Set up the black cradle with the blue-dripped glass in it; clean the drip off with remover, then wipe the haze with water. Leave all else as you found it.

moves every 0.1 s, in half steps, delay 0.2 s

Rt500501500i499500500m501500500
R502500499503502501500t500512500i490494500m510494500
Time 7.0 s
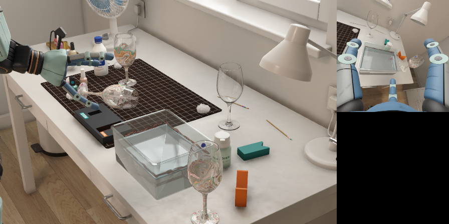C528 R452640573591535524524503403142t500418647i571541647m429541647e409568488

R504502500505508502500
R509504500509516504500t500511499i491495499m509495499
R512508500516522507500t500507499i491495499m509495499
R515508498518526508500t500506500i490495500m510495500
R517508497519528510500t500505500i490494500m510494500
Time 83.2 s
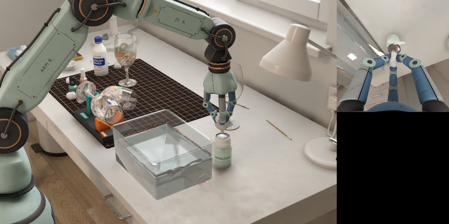C528 R533681590504600499589496455006t500489648i509508648m491507647e453590568

R405494539509482500500
R405496539507482501500
R404496542508484502500
R406496541508486502500t500507497i493493496
R406496541507486501500i492493495m505496497
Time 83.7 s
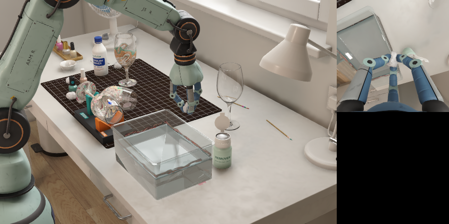C528 R509678600504600507595498470006t500489648i509508648m491507647e435578566

R406496541505486502500t500508497m506495497
R404496542505486502500
R404496542508486502500
R406496541508484502500
R408494540510482501500
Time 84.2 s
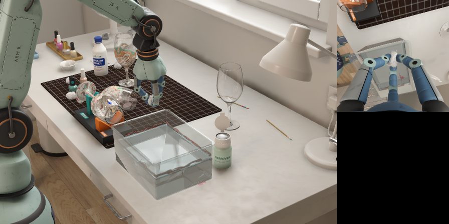C528 R483677612503599514598500483006t500489648i508507648m491507647e420571562

R406494541510482501500
R412498540510482501500
R428516535508484502500
R452532529505490502500
R477536520503494501500
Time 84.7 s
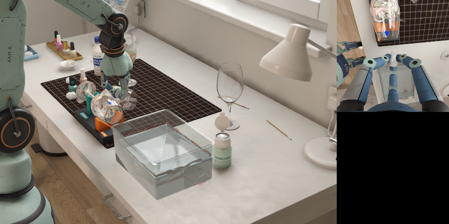C528 R457676623500598522600500499006t500489648i508507648m491506647e409568555

R492532511t500507497i493494496m504496497
R498520505501500502500
hold
R500502500
hold
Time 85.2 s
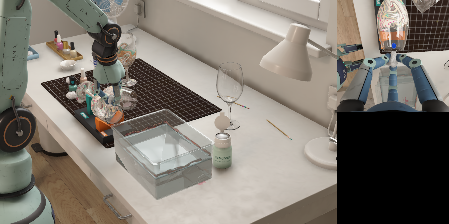C528 R453684627498597523600501502006t500489648i508507648m491506647e411568558

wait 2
R499500503
R499502507
R498506508
R496506509
R496506509497500499500
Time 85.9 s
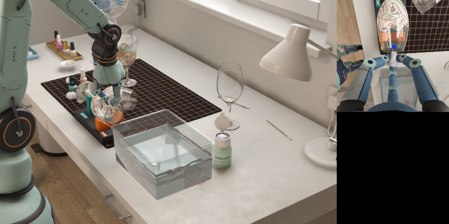C528 R452684627498597523600501502006t500489648i508507648m491506646e412568558

R497506511
R497506511
R496504509
R496504509
R498508508
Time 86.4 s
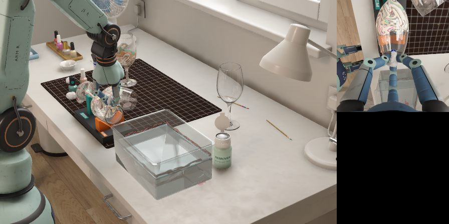C528 R451686630499598522600501502006t500489648i508507648m491506646e414569561

R498510505
R498510505
R500498500
Ri494493496
hold
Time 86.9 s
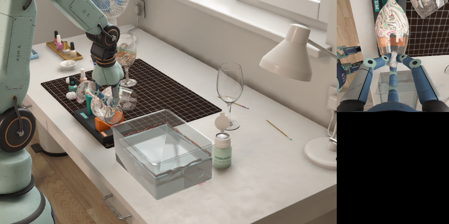C528 R451687631499597522600501502006t500490648i508508648m490507647e415570562

hold
hold
hold
R494502501
R488502502503500501500
R496502500
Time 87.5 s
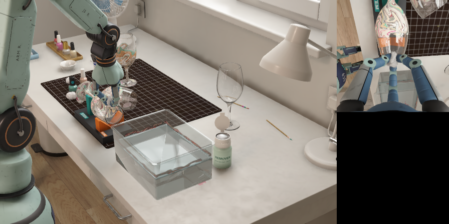C528 R451687631499597522600501502006t500489648i508508648m490506647e414569562

R508504498
R513502502
R509500509
R504500511i493493496m506496497
R498500513t500508496
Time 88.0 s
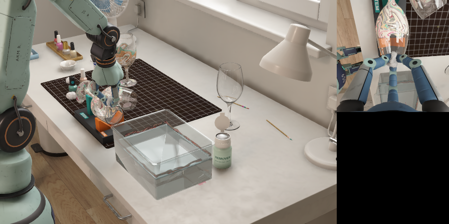C528 R451687632498597523600501502006t500489648i508507648m490506647e414569562

R490500508
R487502501
R492504490
R500506484t500506497
R509504491t500507497i492492495
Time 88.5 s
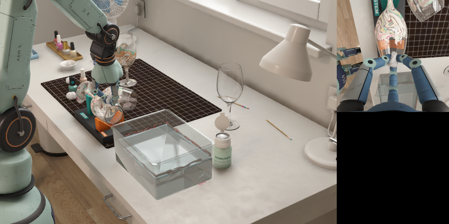C528 R450687633498597523600501502006t500490647i508508648m491507647e414570562

R512502500
R509500509t500507497i493493496
R505500513i492493495
R498500513
R490500508
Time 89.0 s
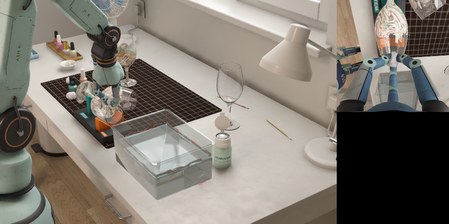C528 R451687632498597523600501502006t500490648i508507648m491507646e415570562

R488502500
R489504492
R499504489
R508504489
R512504498
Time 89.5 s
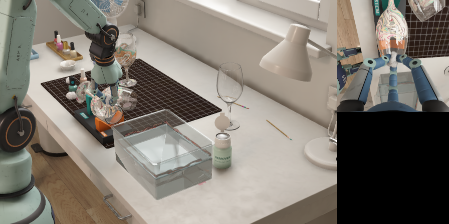C528 R449687633498597524600501502006t500490648i508508648m491507647e414569562

R511502508i493493496
R505500513
R498498513
R490500508
R487502501
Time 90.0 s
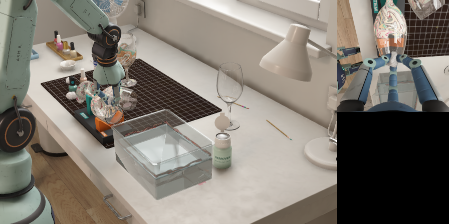C528 R451687633498597523600501502006t500490648i508508648m491507646e415570563

R489504492i492492495
R496504489
R506504490
R513502495
R509492500
